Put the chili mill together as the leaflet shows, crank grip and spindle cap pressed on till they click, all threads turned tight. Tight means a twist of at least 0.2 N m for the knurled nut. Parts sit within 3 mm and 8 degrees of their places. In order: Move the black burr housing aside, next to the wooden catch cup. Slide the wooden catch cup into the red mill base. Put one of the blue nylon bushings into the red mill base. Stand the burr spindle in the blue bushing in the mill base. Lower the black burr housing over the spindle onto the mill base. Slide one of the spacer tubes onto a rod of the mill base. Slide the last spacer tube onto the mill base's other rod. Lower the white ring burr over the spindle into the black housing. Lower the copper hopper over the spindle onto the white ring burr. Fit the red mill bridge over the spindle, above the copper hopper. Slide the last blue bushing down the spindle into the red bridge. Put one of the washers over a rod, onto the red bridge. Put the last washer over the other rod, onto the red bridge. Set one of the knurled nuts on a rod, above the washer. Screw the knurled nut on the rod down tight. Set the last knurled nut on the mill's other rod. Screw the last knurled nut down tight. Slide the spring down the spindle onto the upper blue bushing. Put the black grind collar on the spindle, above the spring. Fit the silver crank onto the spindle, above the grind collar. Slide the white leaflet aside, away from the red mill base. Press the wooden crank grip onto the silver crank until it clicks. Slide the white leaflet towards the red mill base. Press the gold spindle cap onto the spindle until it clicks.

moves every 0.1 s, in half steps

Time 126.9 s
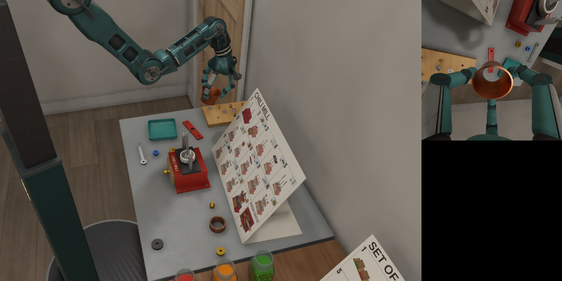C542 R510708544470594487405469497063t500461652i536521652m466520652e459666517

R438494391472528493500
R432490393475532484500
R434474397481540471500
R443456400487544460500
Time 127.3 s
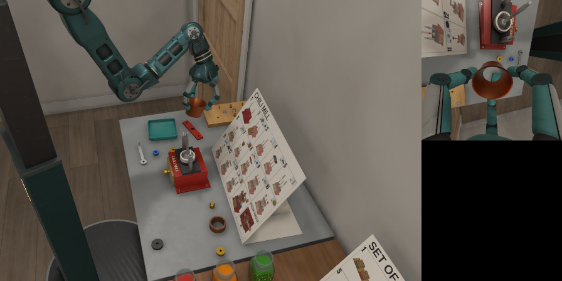C542 R497704522481596480404487526063t500461652i536521652m466520652e444675506

R467436406500548453500
R492428409509548450500
R505440400513548461500
R506466391518546478500
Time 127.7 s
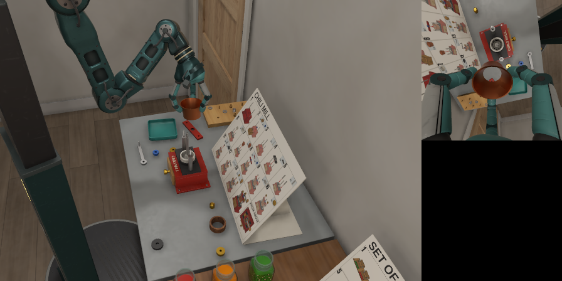C542 R495691501507599490419511557063t500461652i536521652m466520652e432679497

R493500402518536497500
R478528425514522510500
R479548456509512512500
R489560483
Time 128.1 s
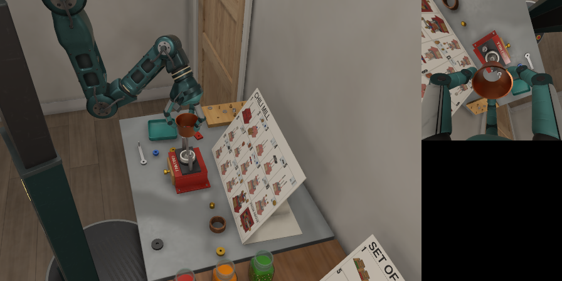C542 R492698488501600500428501569063t500461652i536521652m466520652e428680492

R496568495
R498574501
R500572500500500500500
R500564500
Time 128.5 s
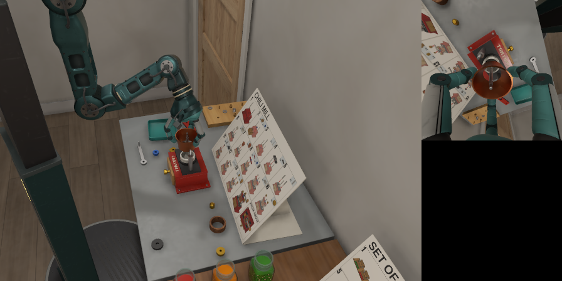C542 R492714488500600499428500569063t500461652i536521652m466520652e419681490

R499550498i483489495
R500538500i483489495
R500520500t500513497i483489495
Ri483489495
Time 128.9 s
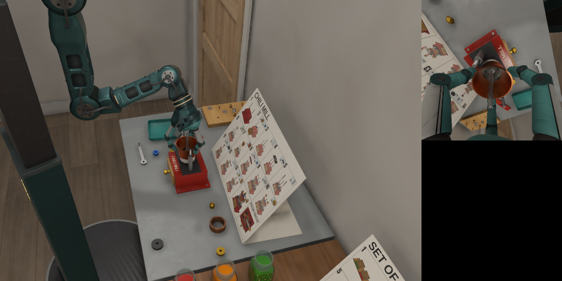C542 R492721488500600499428501569063t500461652i536521652m466520652e416681489

Ri483489495
Ri483489495
Ri483489495
Ri483489495
R500500500i483489495
Ri484489495
Ri484489495
Ri484489495
Ri484488495
R502502499502500499500i484488495
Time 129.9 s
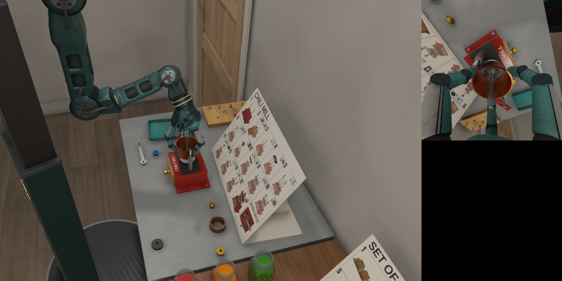C542 R492721488500600500428501569063t500461652i536521652m466520652e416681489

R502504499i484488495
R502506499i484488495m517491495
R500508500i484488495m517491495
R500510500i484488495m517491495
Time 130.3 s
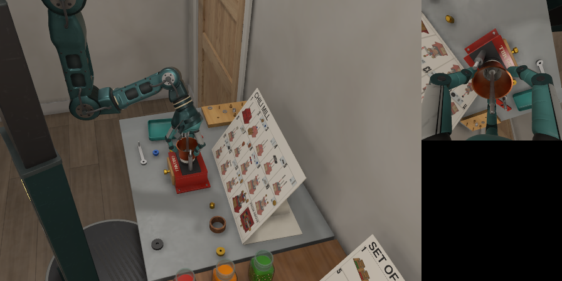C542 R492722488501600500428501569063t500461652i535520652m466520652e416681489

R497510499i484488495m517491495
Ri484489496m517491495
R499508498i484489496m517491495
Ri485489496m517491495
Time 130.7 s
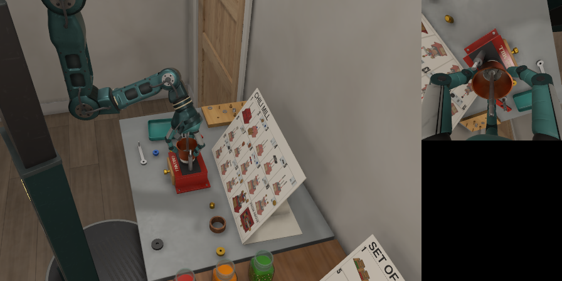C542 R492723488501600500428501569062t500462652i535520652m465520652e416681489

Ri485489496m517491495
Ri485489496m517491495
Ri485489496m517491495
Ri485489496m517491495
Ri485489496m517491495
Ri485489496m517491495
Ri485489496m517491495
R500502500i485489496m517491495
R500494500i485489496m517491495
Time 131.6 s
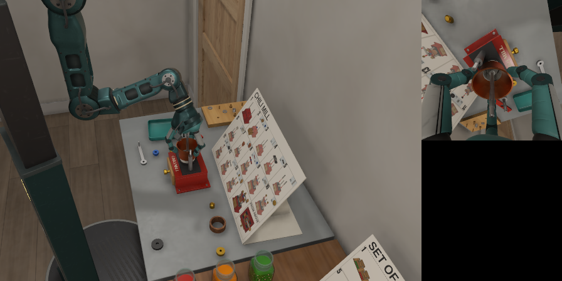C542 R492723488501600500428501569062t500462652i535520652m465520652e416681489

R499486498i485489496m517491495
R499488498502500499500i484489496m517491495
Ri484489496m517491495
Ri484489496m517491495
